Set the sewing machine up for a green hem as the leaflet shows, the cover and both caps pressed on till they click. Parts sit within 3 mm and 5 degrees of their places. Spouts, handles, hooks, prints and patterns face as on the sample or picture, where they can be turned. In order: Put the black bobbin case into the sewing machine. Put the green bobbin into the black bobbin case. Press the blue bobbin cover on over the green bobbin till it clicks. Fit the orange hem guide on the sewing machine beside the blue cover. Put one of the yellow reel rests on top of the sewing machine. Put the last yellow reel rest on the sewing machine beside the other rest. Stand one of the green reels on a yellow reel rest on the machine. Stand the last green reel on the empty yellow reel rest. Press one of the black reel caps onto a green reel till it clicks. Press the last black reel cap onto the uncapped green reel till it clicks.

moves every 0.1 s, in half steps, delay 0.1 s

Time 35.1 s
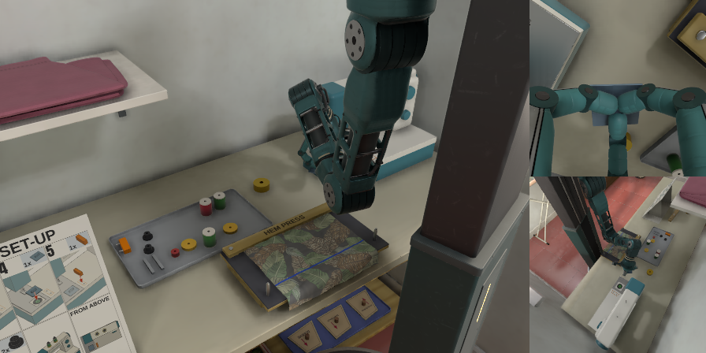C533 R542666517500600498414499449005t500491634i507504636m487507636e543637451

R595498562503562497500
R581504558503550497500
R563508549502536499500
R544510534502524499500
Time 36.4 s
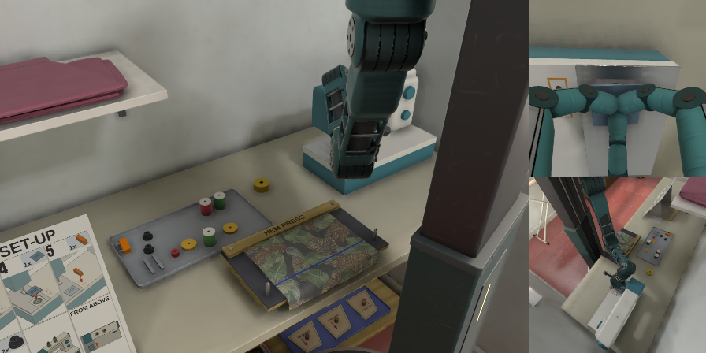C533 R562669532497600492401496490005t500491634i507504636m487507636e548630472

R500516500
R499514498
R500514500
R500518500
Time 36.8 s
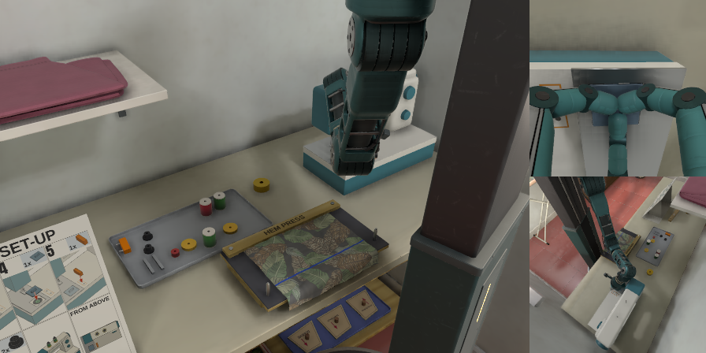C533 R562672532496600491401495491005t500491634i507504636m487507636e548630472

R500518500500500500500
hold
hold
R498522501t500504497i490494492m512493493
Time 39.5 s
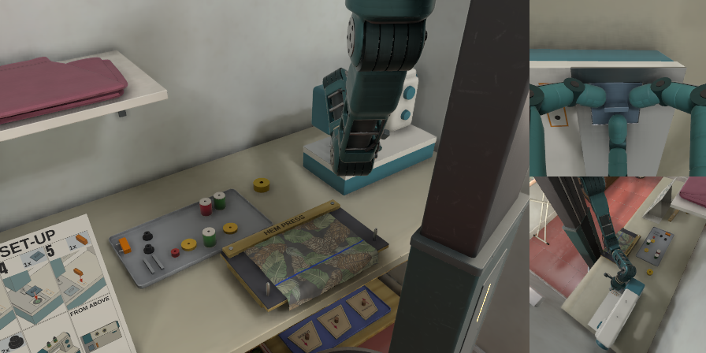C533 R562672532496600492401495490027t500479637i519511637m482511637e548630471

R489484465501492502500
R480488444504488502500
R464498428507482502500
R449504423508476504500
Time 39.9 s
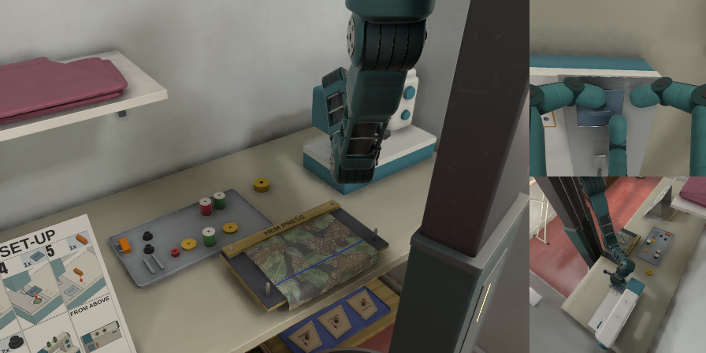C533 R559669524496600494401495484027t500478637i519511637m481511637e547635460

R434510430507474505500
R424510446507474505500
R427510465505478503500
R435508478505482503500
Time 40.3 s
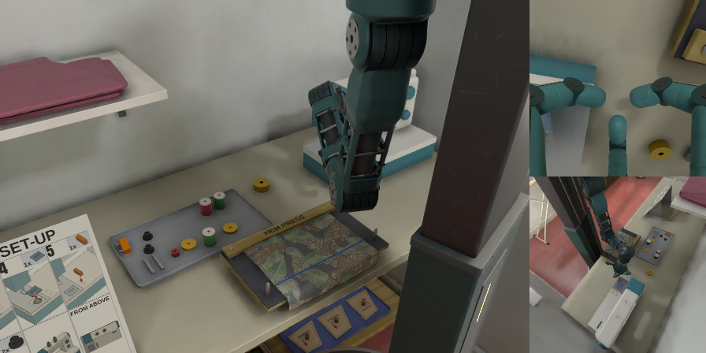C533 R545671510494600498406494466027t500478637i519511637m481511637e545638445

R454506488503488503500
R471502496503492503500
R486500499
hold
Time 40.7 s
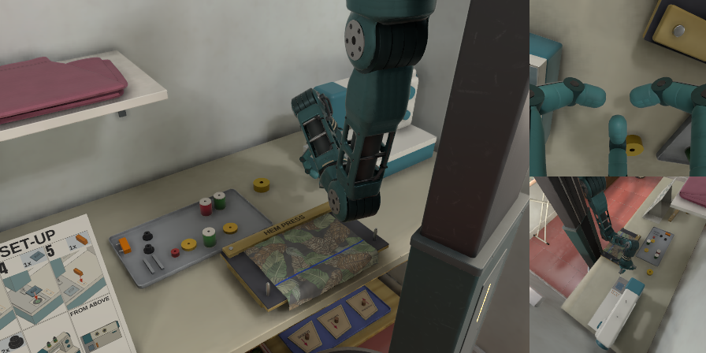C533 R536672508493600501410494458027t500478637i519511637m481511637e545638443

hold
hold
Rt500505505i498499502m502499502
Ri505503504m495503504
Rt500507503i506503504m494504504
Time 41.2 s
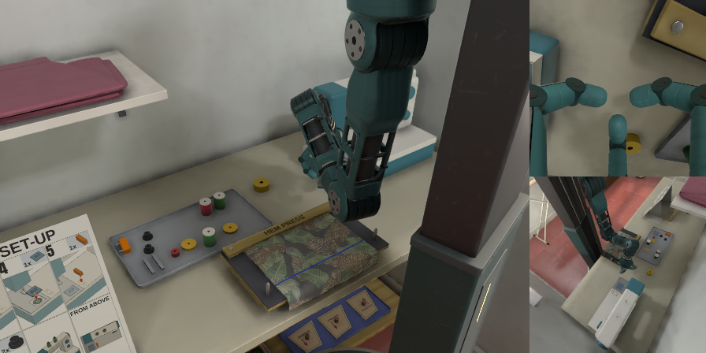C533 R536672508492600501410493458025t500482641i519511639m481511639e545638443

Rt500510499i507504504m493504504
Rt500510497i505503503m495503503
Rt500511497i503502503m496502503
Rt500511497i503502503m497502503
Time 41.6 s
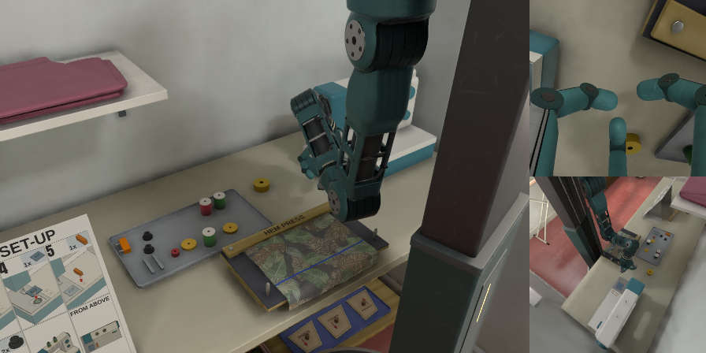C533 R536672508492600501410493458028t500494639i526515643m474515643e545638443

Rt500511496m497502503
Rt500511494i503502502
Rt500511493i503502503m497502503
Rt500511492
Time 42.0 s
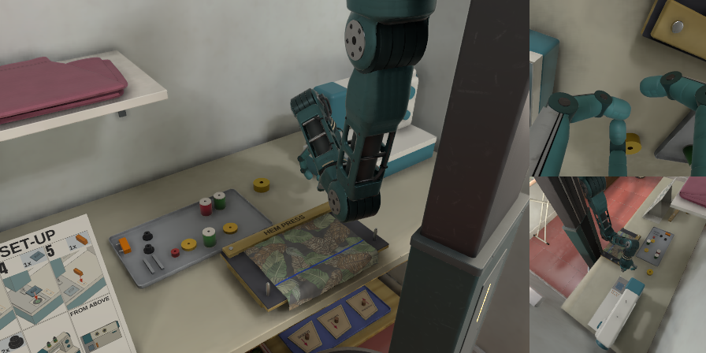C533 R536672508492600501410493458035t500508632i530517646m470517647e545638443

Rt500509493i502501502m497502502
R497502500t500505496i503502502m497502502
R487504500500498500500i503502502m497502502
R473508499498496501500t500501497i503502502m497502502
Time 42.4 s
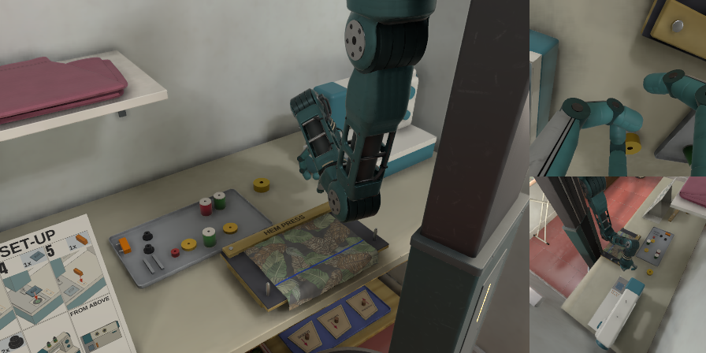C533 R535672508492600500410493457046t500516626i533519649m466519649e545638443

R449516498497496503500t500500498i503502502m497502502
R426524499498494504500t500500498i503502502m497502502
R406528502499492506500t500500499i503502502m497502502
R396528506498492507500
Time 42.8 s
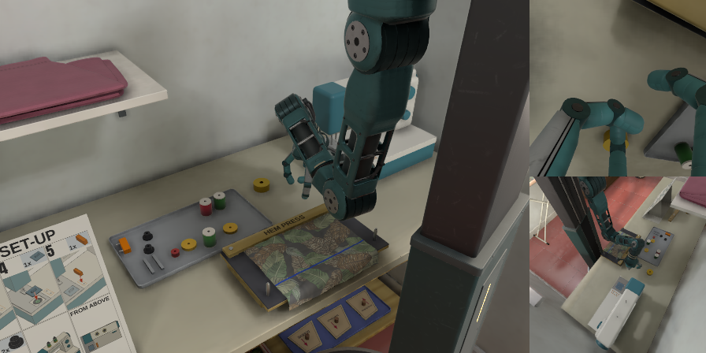C533 R520677508490599499412491454052t500517623i537521651m462522652e541638446

R392520511496492508500
R393510518495490509500
R394496525495490509500
R395486530495494509500t500500501
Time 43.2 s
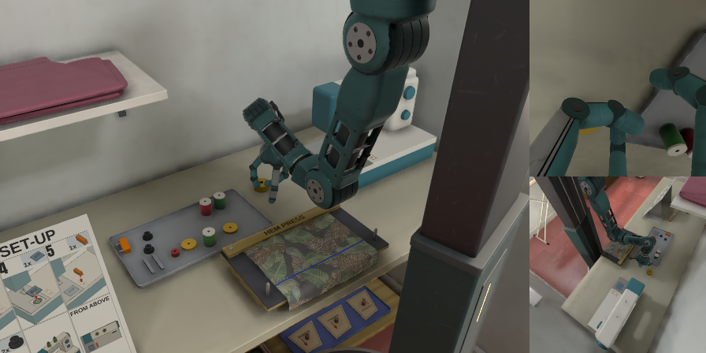C533 R497679511485599495416484448054t500517623i538522652m461522653e531634455

R395476530495496509500
R395470527495496509500t500500502
R395472514494498508500
R395478498494500508500t500500502
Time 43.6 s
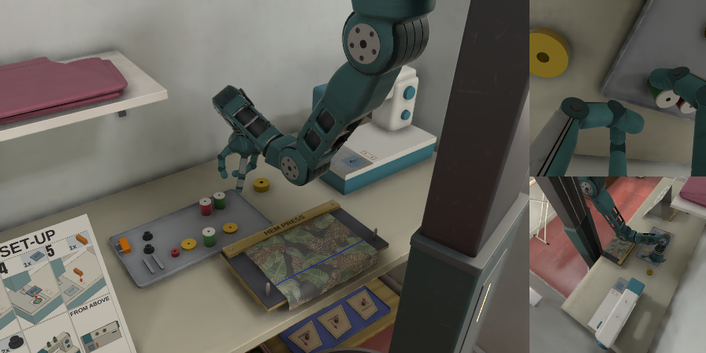C533 R475674516479597490418477447054t500517625i538522652m461522653e517626466

R397488476494500508500t500500502
R403500455494502508500t500500501
R412510438494502508500t500500498
R419516427494502508500t500499499
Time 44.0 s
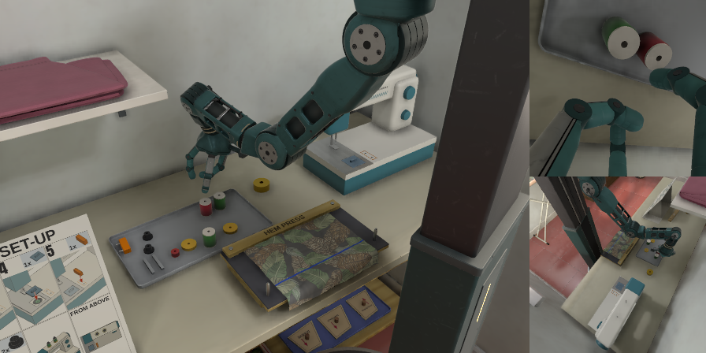C533 R454673508474596486419471449054t500517626i538522652m461522653e506620467

R427518420494502505500t500499499
R428516416494502505500t500500498
R430514415497502505500
R430512412497502505500
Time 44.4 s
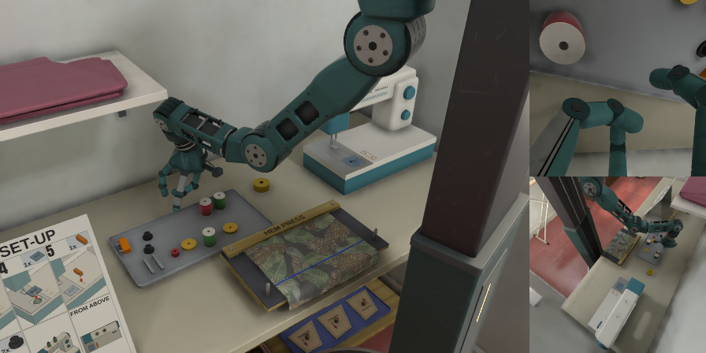C533 R438677490471594483419466452054t500517624i538522652m461522653e499618460

R432506414
R432504414497500503500
R437508420497500503500t500500501
R446512431497500503500
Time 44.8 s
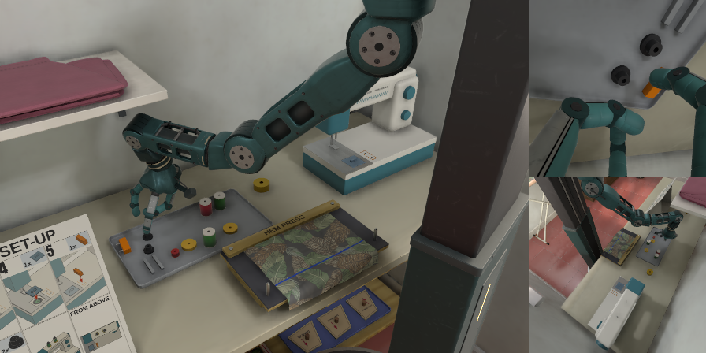C533 R424679472469593481420464453054t500517623i538522652m461522653e490613454

R462514454t500500501
R478514474t500500502
R491510489
Rt500500502
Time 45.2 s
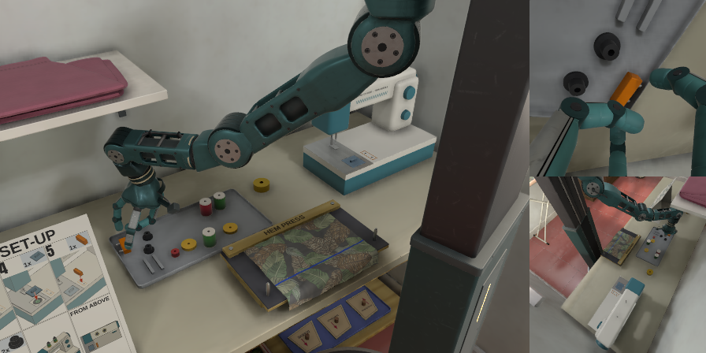C533 R418681465468593480420463453054t500517625i538522652m461522653e485608451

hold
Rt500500498
Rt500499499
R500508500501500502500t500499499
R498516501t500500498
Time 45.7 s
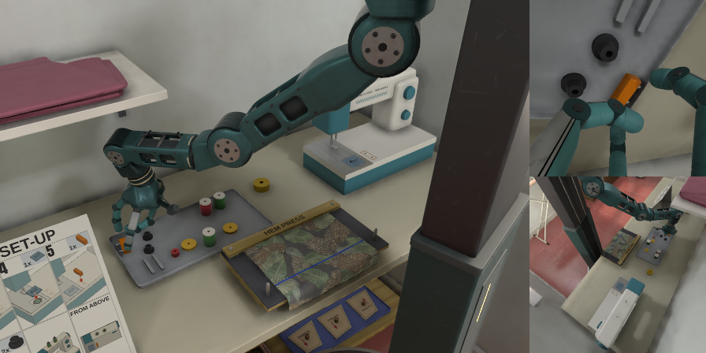C533 R418682465468593481420462453054t500516625i538522652m461522653e485608451

R500522500
R498520501
R500516500
R502510499
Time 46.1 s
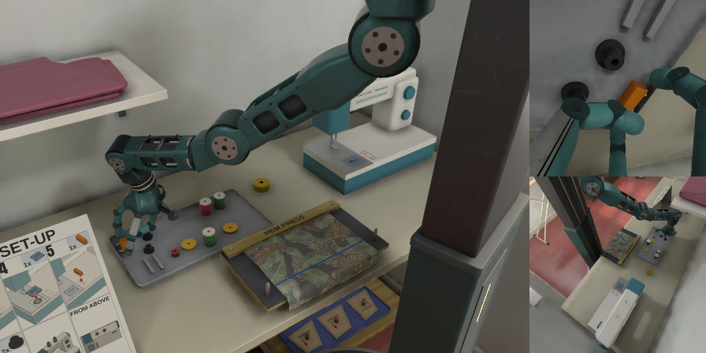C533 R418686465468593481420462453054t500517623i538522652m461522653e483606451

R504504492t500500501
R509502485
R512500480t500500502
R513500481500500503500
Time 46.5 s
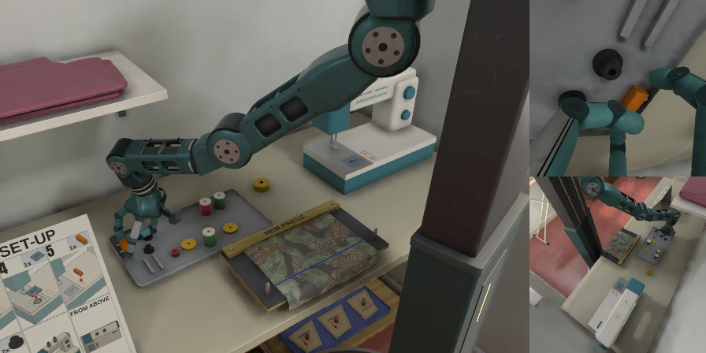C533 R419687463468593481420462453054t500517624i538522652m461522653e486610450

R506502492496500508500t500500502
R500506503492500512500t500500502
R496506511490500516500t500500501
R496506511490500516500t500500498
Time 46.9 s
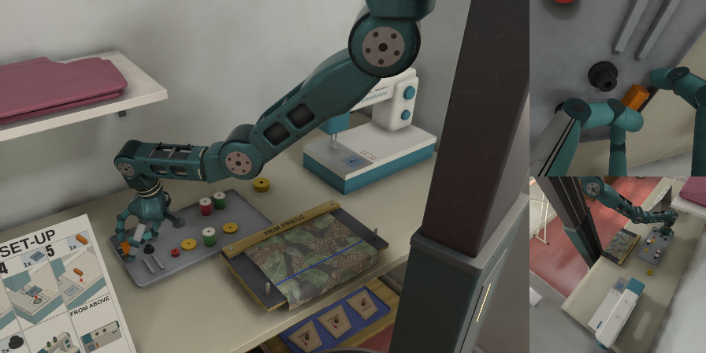C533 R420687462460589477424454455054t500517627i538522652m461522653e491615450

Rt500499499
Rt500500499
R500500500t500500498
hold
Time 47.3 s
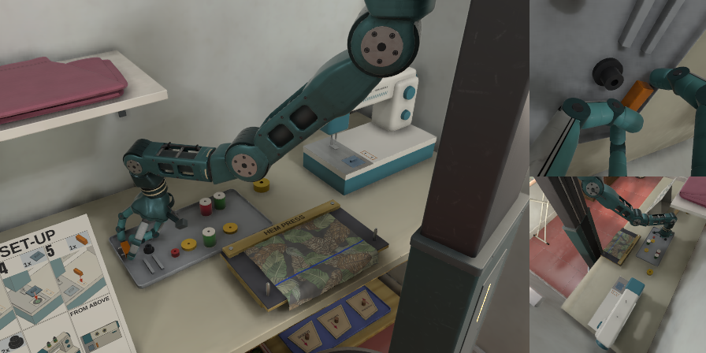C533 R419688463457587475426450456054t500517625i538522652m461522653e493616451

Ri493496501m508495500
Ri494496501m507496500
Ri493496500m507496500
Rt500500501i493496500m507496500
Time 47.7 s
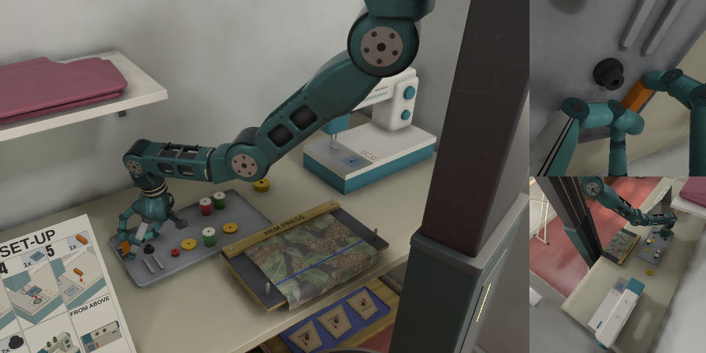C533 R419688463457587475426450456045t500517623i532519653m468519653e493616451

Ri493496500m507496500
Rt500500501i493496499m507496499
Rt500500502i492495499m508495499
Ri490494498m509495498
Rt500500502i489494497m510494497
Rm511494497
